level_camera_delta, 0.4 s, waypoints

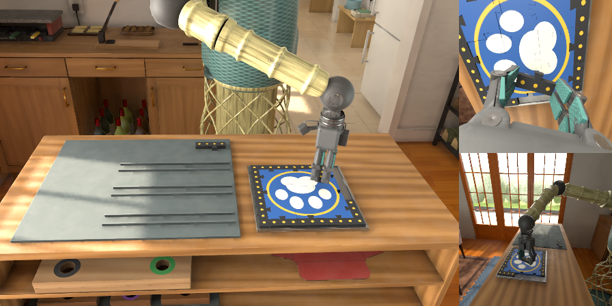R 279 643 943, 0 100 0, 36 0 93, 69. Base. Camera 725, 1 53 85, 100 -2 0

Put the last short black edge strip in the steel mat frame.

R555516487499466500491 B500500500
